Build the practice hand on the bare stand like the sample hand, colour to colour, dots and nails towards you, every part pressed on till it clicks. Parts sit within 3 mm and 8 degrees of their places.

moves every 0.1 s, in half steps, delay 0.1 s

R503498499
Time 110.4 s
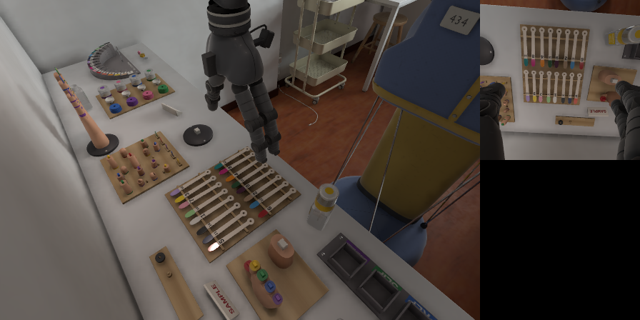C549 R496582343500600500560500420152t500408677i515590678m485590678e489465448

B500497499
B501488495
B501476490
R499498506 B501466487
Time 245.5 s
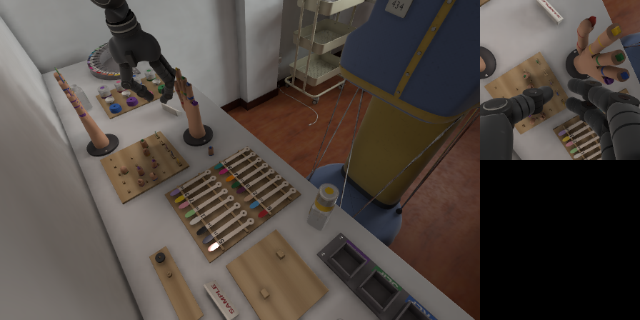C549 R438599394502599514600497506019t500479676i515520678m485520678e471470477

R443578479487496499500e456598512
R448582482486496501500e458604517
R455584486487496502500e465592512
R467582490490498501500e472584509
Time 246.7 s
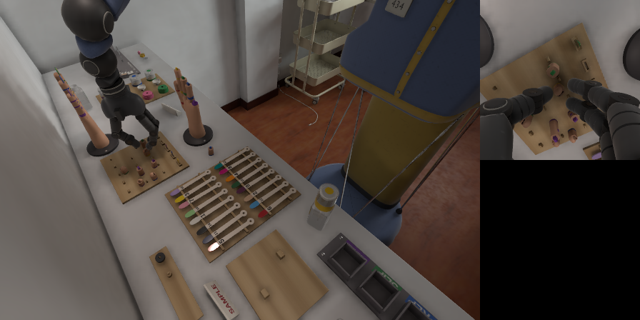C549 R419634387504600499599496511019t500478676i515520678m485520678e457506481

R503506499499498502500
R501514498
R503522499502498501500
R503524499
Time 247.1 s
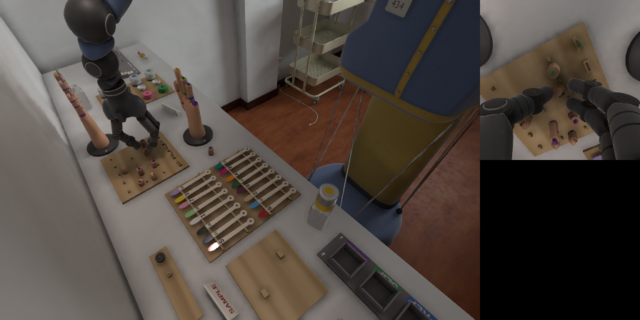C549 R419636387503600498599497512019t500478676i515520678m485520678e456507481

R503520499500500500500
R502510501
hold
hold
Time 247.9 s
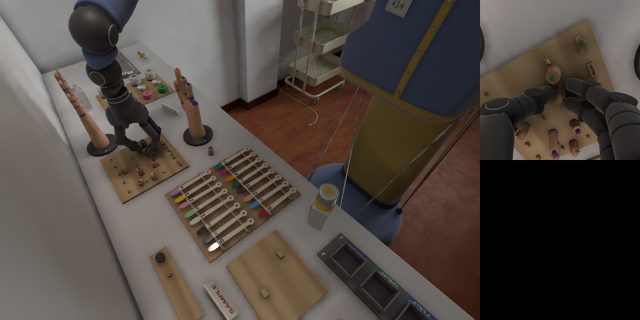C549 R419641387503600499599497512014t500481676i515517678m485517678e456510480

Rt500499500i500496500m500501500
Rt500498500i500496500
Ri500496500
Ri500496500
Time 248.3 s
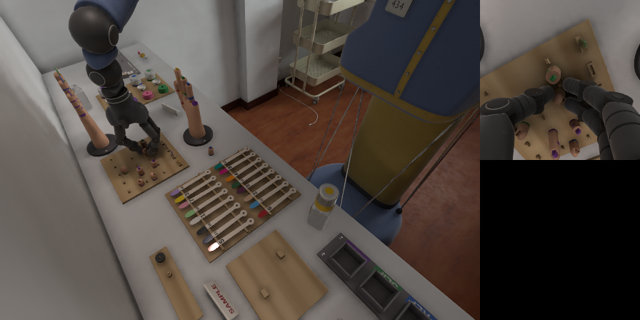C549 R419641387503600499599497512012t500480676i515513678m485517678e456510480

Ri500495500
Rt500501500i500500499
Rt500511496i500494497m500493498
Rt500517493i500490495m500488496
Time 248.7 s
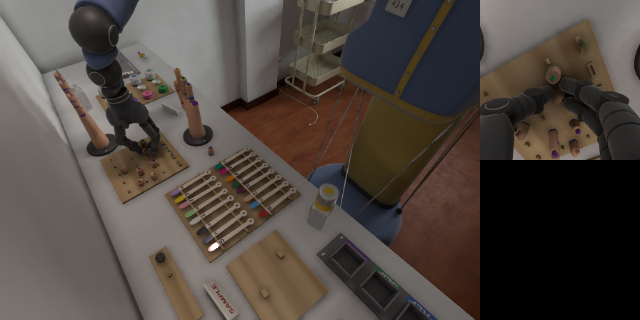C549 R419641387503600499599497512010t500480676i515509677m485517678e456510480

Rt500514494
Rt500513495i500492497m500485495
R501496498t500515494i500490496m500481493
R501486498t500517492i500489495m500478491
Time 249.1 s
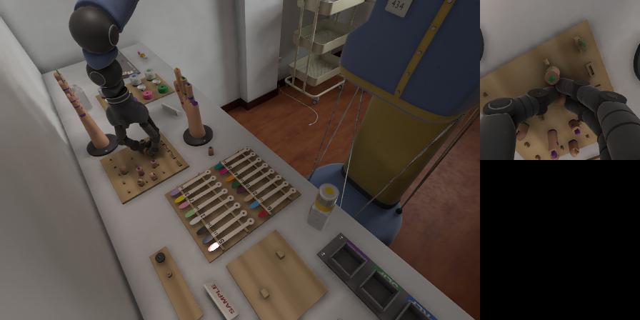C549 R419641388503600499599497512001t500486674i515502675m485517678e456510480

R503474499t500520489i500489494m500475488
R504458500500496500500t500520490i500490495
R505442503500490500500t500521489i500489494m500473487e508468502
R510422506501484498500t500522489e512456507
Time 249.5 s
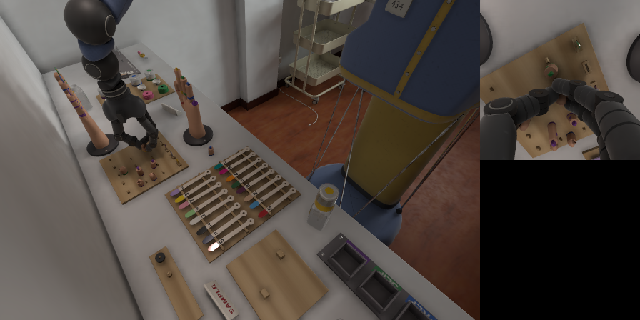C549 R419635387503600499599497514000t500487674i515498673m485517678e456508481

R516406509499478497500i500489494m500472487e515450513
R520400517499474497500t500524487i500488493m500471486e517448519
R525402521500470496500t500526486i500487492m500469485e518448520
R530410524502468497500e520450521
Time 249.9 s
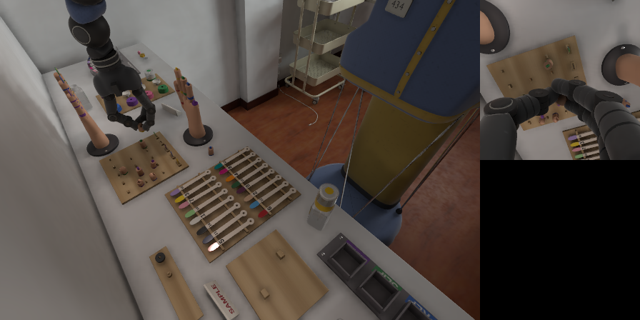C549 R422615390505600499595496531000t500487674i515497673m485517678e460496486

R533418526502466497500e520454521
R536426530503466495500e520458521
R536434530503466495500e518462520
R536442530502464497500e518468520
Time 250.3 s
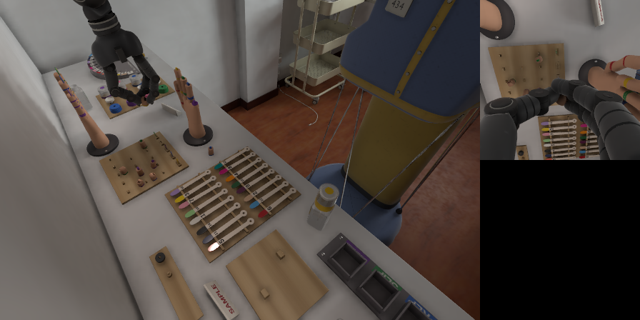C549 R429598397507600501584493554000t500488674i515497673m485517678e465484492

R538448531500464496500e518470520
R538454531503466495500
R539456529503466495500
R537464528503466495500e523460509
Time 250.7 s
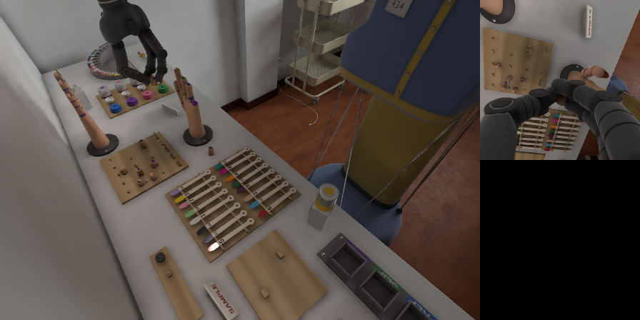C549 R437587404509600504566491574000t500488674i515497673m485517678e470477498

R537468528502466497500t500525487m500468484e530448504
R537472528504464498500e525458505
R535478527504464498500e517476507
R532488525502466497500e511486509
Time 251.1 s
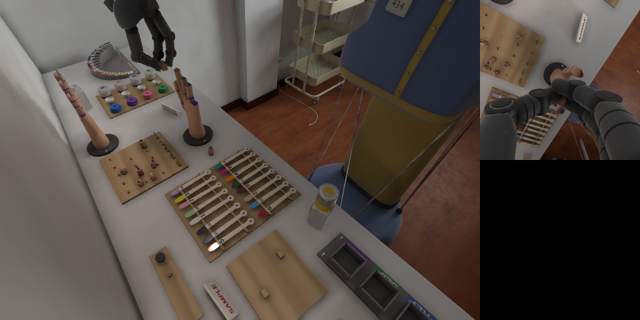C549 R444581410509599508544488589000t500488674i515497673m485517678e476467501

R528496523502468497500
R521506515504470498500
R516512509504476498500
R510508503503486499500
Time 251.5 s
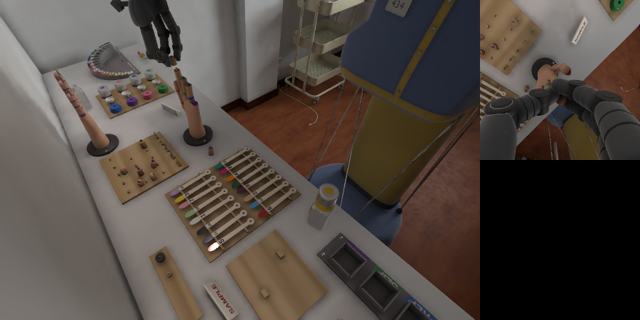C549 R449582415509599512521486597000t500488674i515497673m485517678e478464503

hold
hold
R501500503497508494500
R500504504495512488500
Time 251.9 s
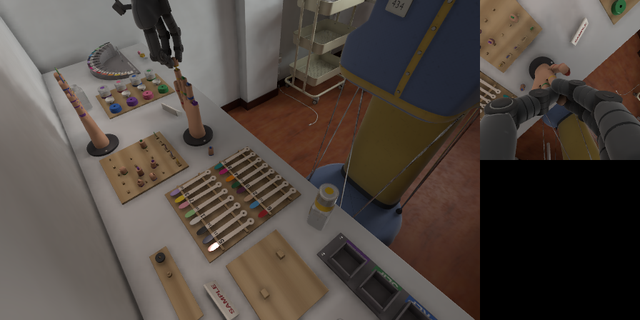C549 R450583415509599513518485597000t500488674i515497673m485517678e478464502

R498506503496510491500t500524487m500467483
R501506498
R505506496500494500500
R506506497500488500500
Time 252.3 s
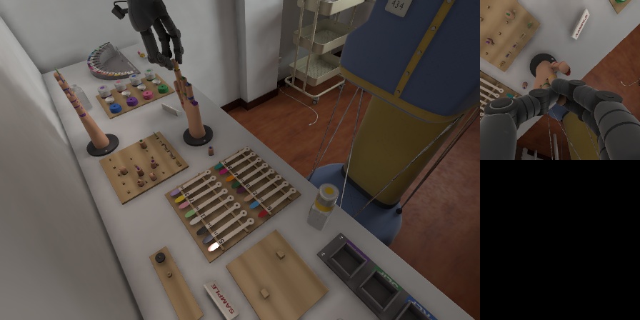C549 R449585416515598510522487597000t500488674i515497673m485517678e476467504

R504510500500504500500
R503514502499520502500
R502516501499504502500
R504518498500482500500t500523489e496500486
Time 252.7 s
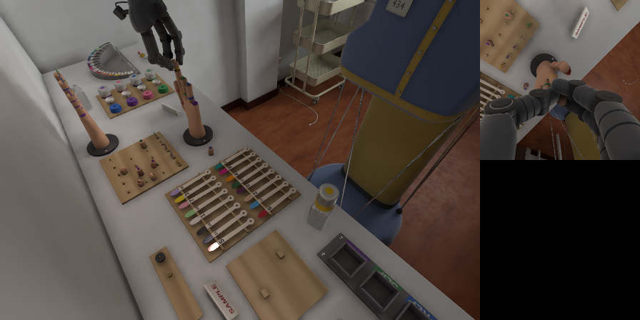C549 R449586416515598509526487596000t500488674i515497673m485517678e476469505

R505514496500490500500
R505508499502506501500
R505510503504508505500
R504510500506502506500
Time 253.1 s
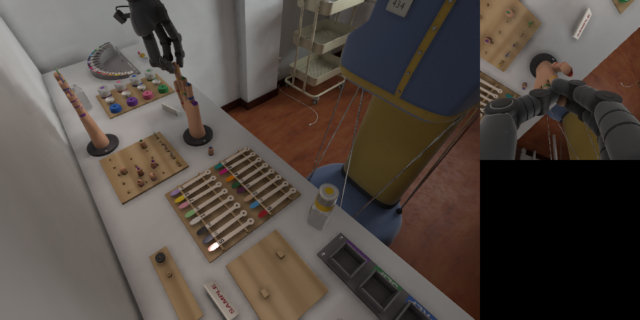C549 R449587415515598510522486597000t500488674i515497673m485517678e476468503

R505508499508500507500
R505508499508500507500
R505510499507500504500t500523489m500466483
hold
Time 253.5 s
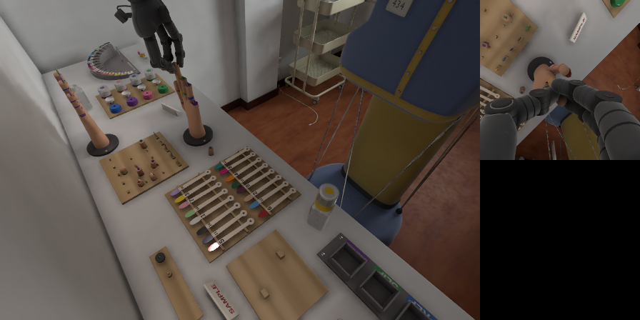C549 R450587415511598515523483596000t500488674i515497673m485517677e476466500

hold
hold
R504504500t500512495i500493496m500482492
R503498499t500501500i500499500m500499500
R503498502t500499500i500502500m500501500
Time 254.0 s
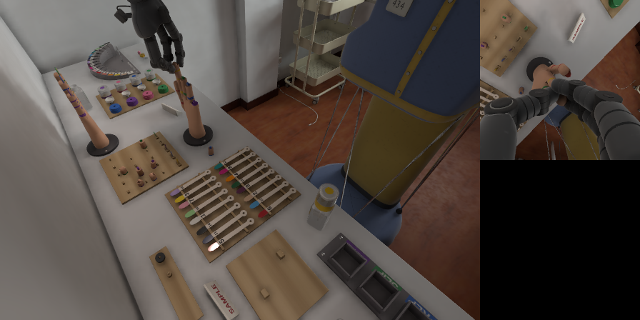C549 R450587415511598516523482596000t500488674i515497673m485517678e476466498

R506496506t500498500i500503500m500502500
R506484506t500497500i500503500m500502500
R503468502499500502500t500494501i500511502m500504500
R500452496499494502500t500492501i500516503
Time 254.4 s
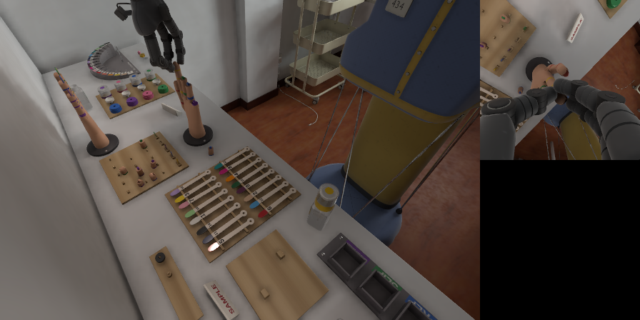C549 R450585416511598516523482596004t500484675i515501673m485520678e476465499

R495448493499486502500i500516504m500500499
R480466483496476502500t500498501i500511503m500498500e511480485
R464488474495468504500i500506502
R454508468495464504500i500503501
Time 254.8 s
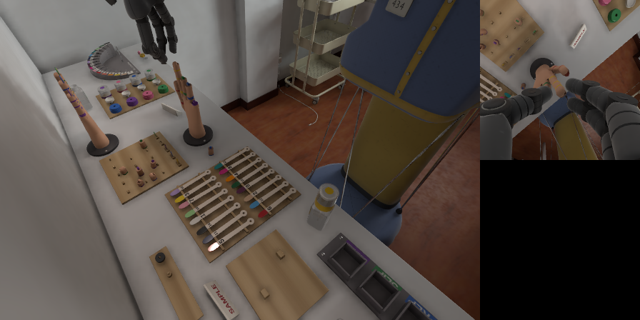C549 R446577413507599515510485598020t500477676i515518677m485521678e480460499

R448522465493464505500i500502500
R444538465491464504500
R447550464491464504500i500501500e478526471
R447564464491462504500e464550474
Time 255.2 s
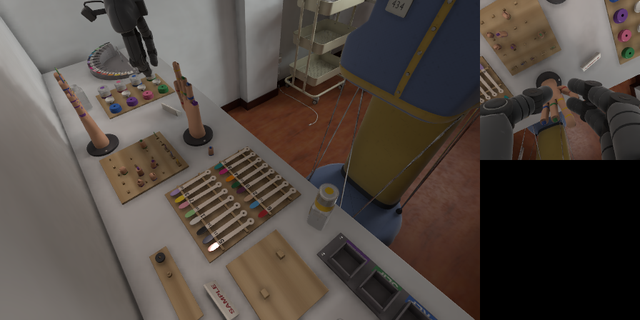C549 R434583406502599511483489598020t500478676i515520678m485521678e477462492

R448576465491464504500e453574485
R454590471492468502500e453580489
R462596473494472503500e453590494
R470600480494474503500e457590494
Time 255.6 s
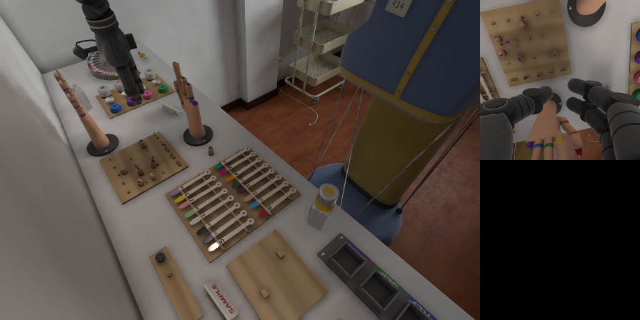C549 R422601398499600506459494591020t500478676i515520678m485521678e469474487

R479604485495478501500e466580494
R488598489495484501500e465594505
R492588493495488501500e464608518
R498568499496492502500e475584515
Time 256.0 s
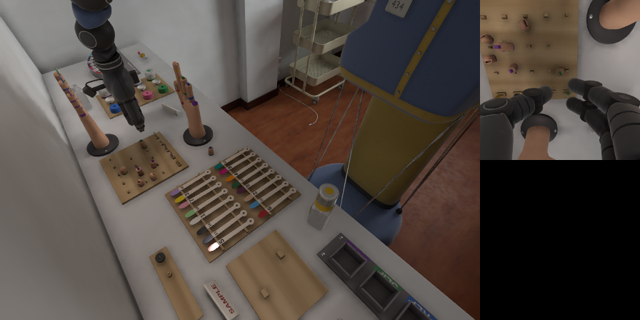C549 R418623395498600503446496584020t500478676i515520678m485521678e461492485

R502542501
R504516498499498502500
hold
R503498499
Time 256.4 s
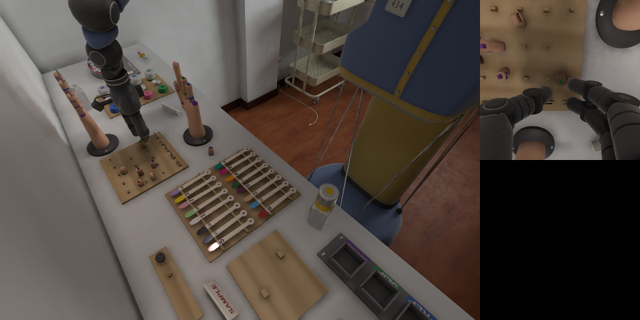C549 R417632395497600502443497582020t500478676i515520678m485521678e458503486

hold
hold
hold
R499504497500506500500
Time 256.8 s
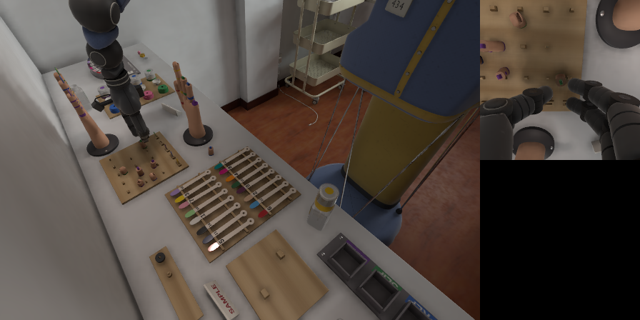C549 R417632395497600502443497582020t500478676i515520678m485521678e458503486

R497514498500510500500
R497524498
R500526500
R503520499
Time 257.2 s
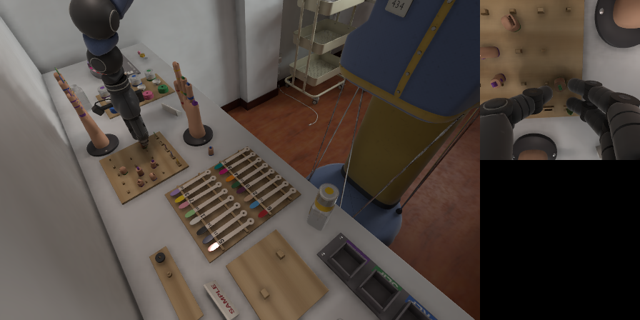C549 R416636395497600502447497585020t500478676i515520678m485521678e457506485

R503510499
R503502499
hold
Rt500504500i500497500m500496500
Ri500496500m500495500
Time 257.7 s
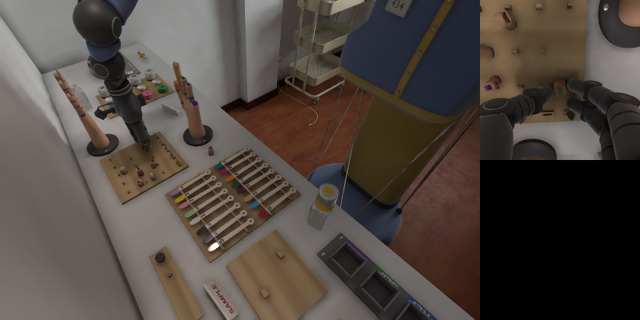C549 R416639395497600502447497585020t500478676i515520678m485521678e457508485

Rt500504500i500496500m500495500
Rt500504500i500496500m500495500
Rt500499500i500501500m500495500
Rt500499500i500501500m500495500
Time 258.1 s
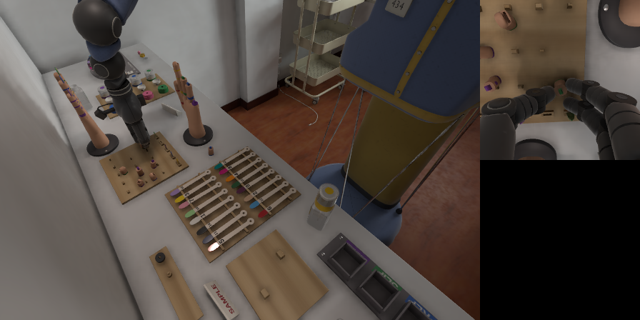C549 R416639395497600502447497585011t500482677i515517678m485515678e457508485

R503498499m500495500
Rm500495500
Rt500513495i500490497m500491496
Rt500503500i500497500m500497500
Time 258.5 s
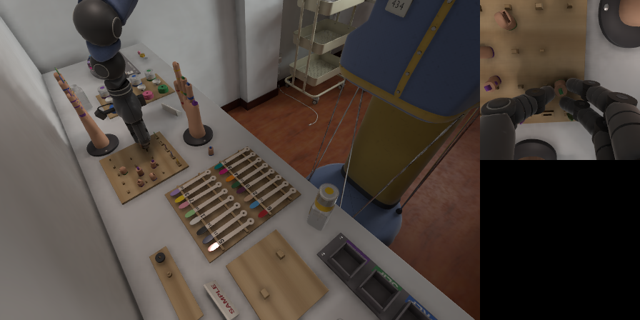C549 R416639395497600502447497585010t500481677i515518678m485509678e457508485

Rt500503499i500496499m500497499
Rt500514494i500485494m500490496
Rt500527485i500476489m500480489
Rt500529483i500473487m500479488
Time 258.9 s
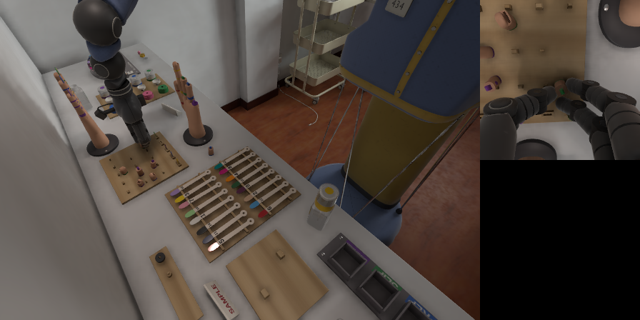C549 R416639395497600502447497585002t500486676i515517678m485502676e457508485

Rt500528484i500470486
hold
R503494499t500527485
R503484499499502502500
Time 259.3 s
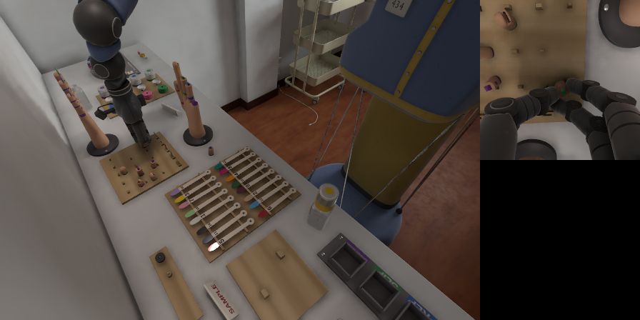C549 R416639395497600502447497585000t500488674i515517678m485497673e457508485

R504472500499504502500
R509458501500516500500
R511446502502528501500
R516438505502534501500
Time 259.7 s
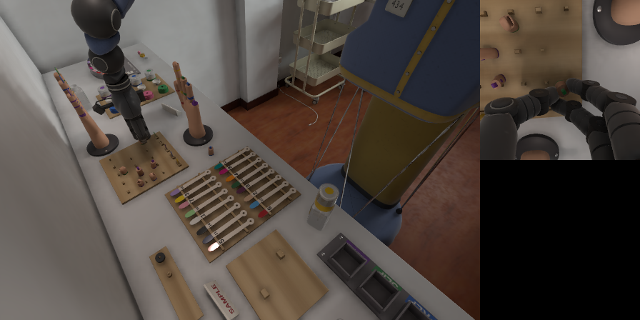C549 R417634395497600501452497587000t500488674i515517678m485497673e457506487

R523436504502536501500
R527438506503536502500e508476507
R527438506503538502500e509474505
R528440507503536499500e508478507
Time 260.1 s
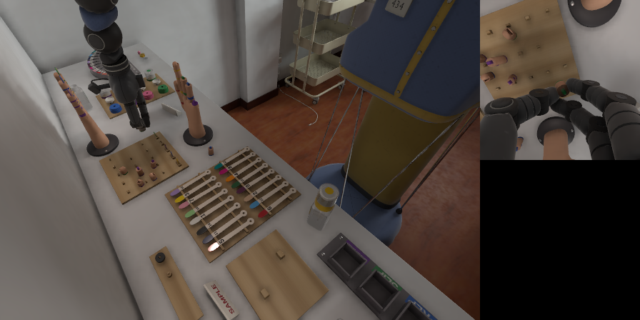C549 R421621396496600503477496597000t500488674i515517678m485497673e459500490

R530442508503536499500e512464503
R530444508503538499500t500526486i500469485e516450496
R531444506504538500500e515456497
R533444507504536500500e518452497
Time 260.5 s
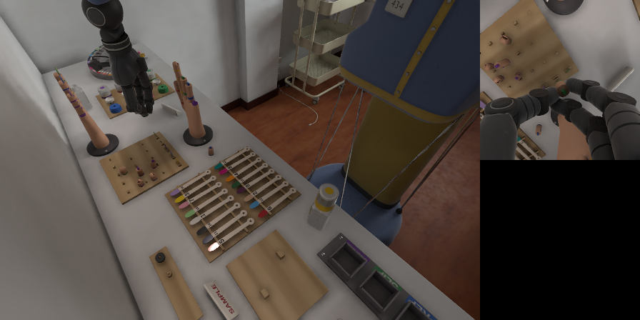C549 R426609398497600506505495600000t500488674i515517678m485496673e462491492

R532448509503536499500e519454499
R530448508503536499500e518460501
R532452509503536499500e521454496
R532452509504538500500e519460499
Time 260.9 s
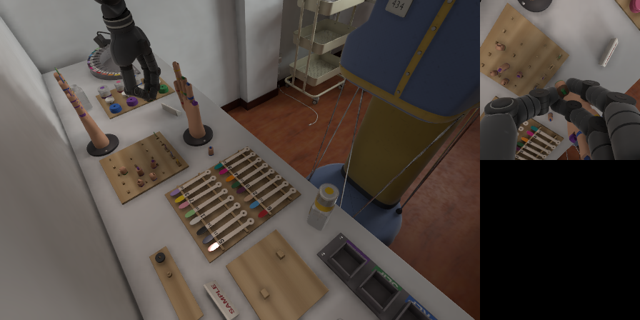C549 R433598400499600508532493594000t500488674i515517678m485496673e467481493

R532452509504536500500e514472504
R530454508503536499500e521464500
R530456508503536499500e521462500
R533460507503536499500e513478505
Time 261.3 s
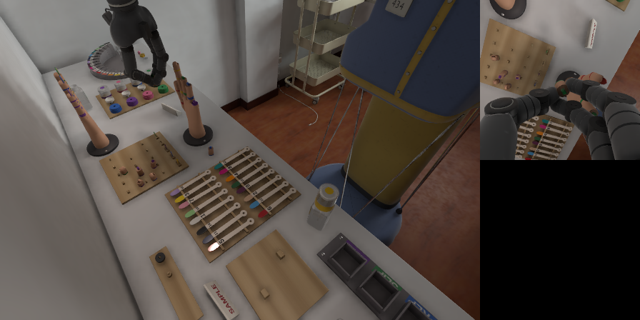C549 R439588403501600510557492581000t500488674i515517678m485496673e472471493

R532462509504538498500e516474505
R529466510504536498500e521468500
R530466508503536499500e518476506
R530472508503536499500e507492511
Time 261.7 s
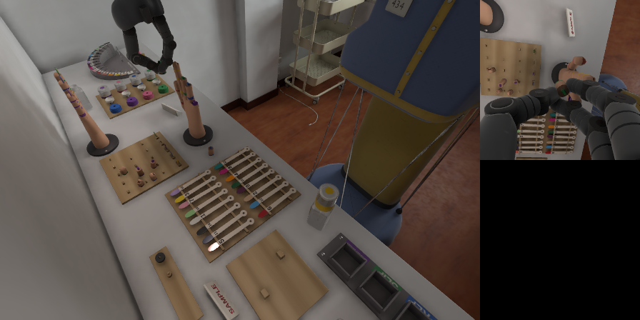C549 R445580405504599511578490562000t500488674i515517678m485496673e476464495

R528474507501536498500i500469484e502502513
R526482508502536497500e500504512
R524488507502536497500e507494508
R523496504503534499500e509488505
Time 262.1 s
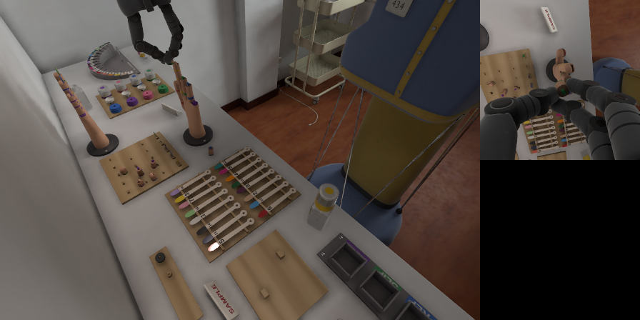C549 R451575407508599510592488538000t500488674i515517678m485496673e478462498

R521506503503534499500e500500507
R516526505501530498500e488522509
R508542502501522498500e482532508
R504542500501512498500e482530503
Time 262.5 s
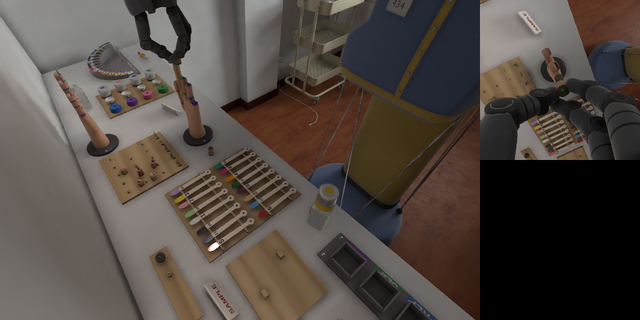C549 R455578408512599509598487514000t500488674i515517678m485496673e479462500

R503532499e485524503
R504516500t500525487i500468483e490514501
R505502499
hold
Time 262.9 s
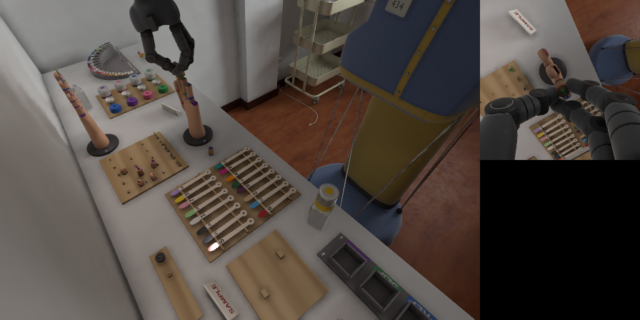C549 R455585408513599509599486509000t500488674i515517678m485496673e476466500

hold
R502498501496506500500
R502500501493510500500
R502502504493508500500
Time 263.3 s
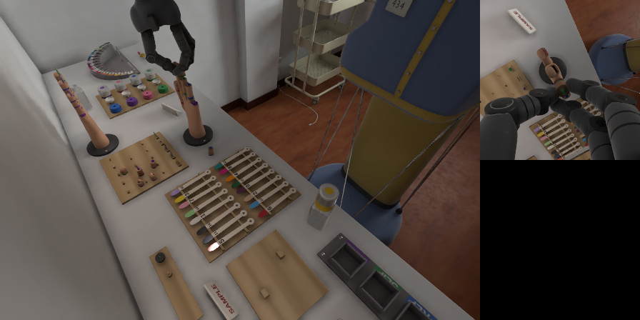C549 R455585408513599508599486507000t500488674i515517678m485496673e476467501

R504504500497502501500
R504508498500492500500
R505510496500488500500
R503512499500506500500
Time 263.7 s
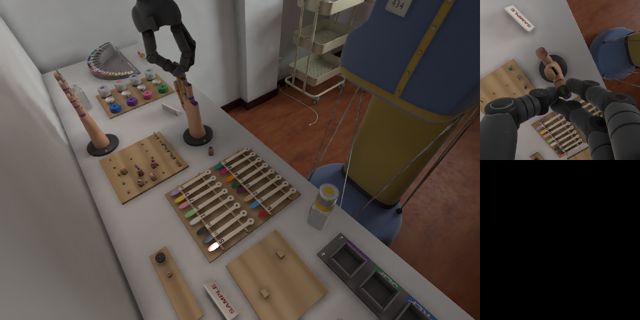C549 R455586408513599505599486507000t500488674i515517678m485496673e475469504

R502516501500520500500
R503520502500504500500
R504520500500482500500t500529483i500473488e496504491
R505516499500490500500e497504494
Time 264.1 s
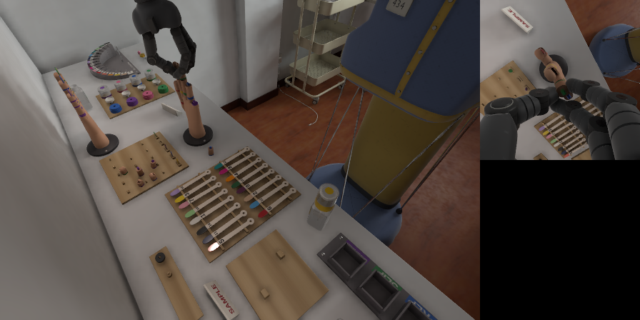C549 R455588408513599504599486503000t500488674i515517677m485496673e475470504

R505516499500506500500
R503516502500508500500
hold
hold
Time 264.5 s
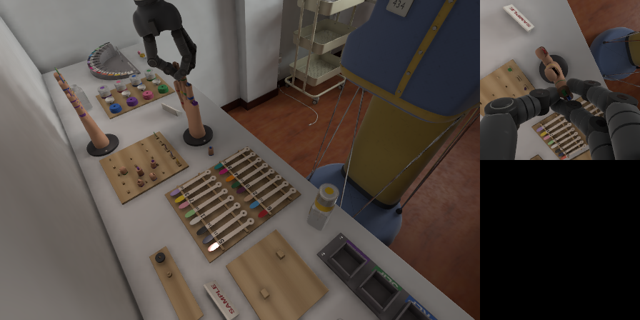C549 R455589408513599505599486504000t500489673i515518677m485496673e475470503

hold
R504506500t500514493i500485495m500492496
R503500499t500501500i500499500m500499500
R506498501t500499500i500501500m500501500
R509496501t500498500i500502500m500502500
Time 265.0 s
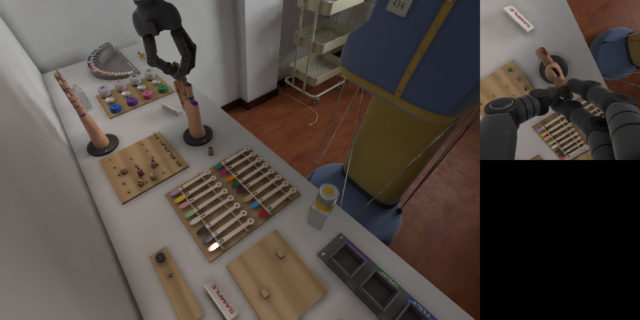C549 R455588408514599505599486504000t500488674i515519678m485497674e475470503

R509484501t500497500i500503500m500504500
R507468500i500503500m500504500
R505454499500494500500m500507501
R506454497499488502500t500498501i500499500m500512502e514476496
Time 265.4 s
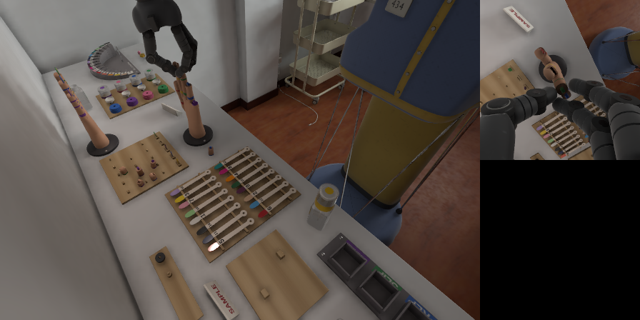C549 R456585408514599505599486504004t500484674i515522678m485500674e476469505

R511466488499478502500t500496501i500497500m500515503e511476488
R515484481499468502500t500496502m500513503e506482478
R519498476499464502500t500496501m500509502e500488472
R520508474498464503500t500498501e497492473
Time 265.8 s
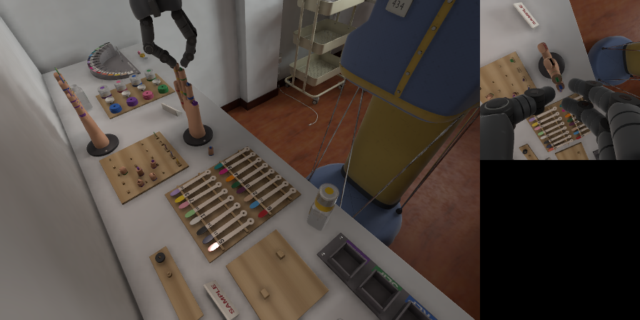C549 R458579406512599506597487521014t500481675i515520678m485515677e479463502

R522516474498462503500t500498501
R525520473498462503500
R524526470498464503500
R524532470496464502500
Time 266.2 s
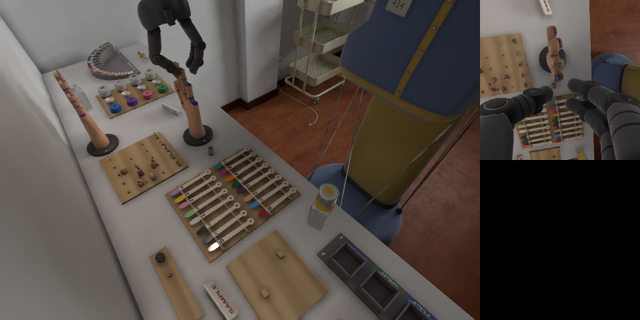C549 R462582400507599508588490547019t500478677i515520678m485519677e478461496

R523540472496464502500m500501501
R525546473496464502500e477532475
R524552470497464501500e466550478
R524560470496462500500e468548475
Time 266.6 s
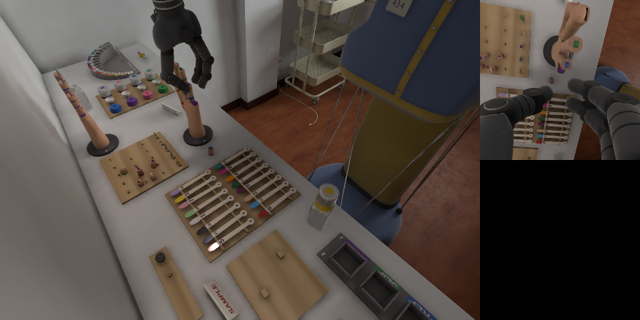C549 R466591394503600507572493569020t500478677i515520678m485520678e475464489

R523570472495464501500
R521580475496464502500
R520592477496466502500
R517600480496470500500e470554464
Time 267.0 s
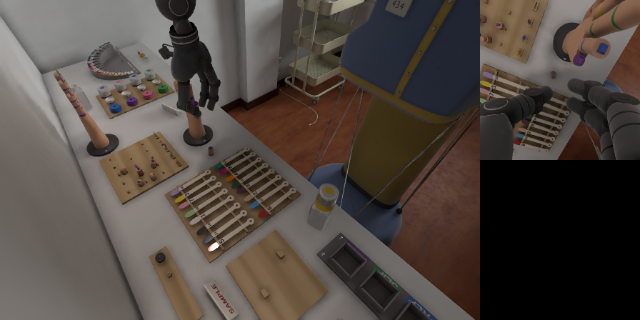C549 R471607388501600506549494587020t500478677i515520678m485520678e469473481

R512596486496474500500e474554469
R508586493497480501500
R506564497497488501500e474562497
R504540498497494501500e475562511
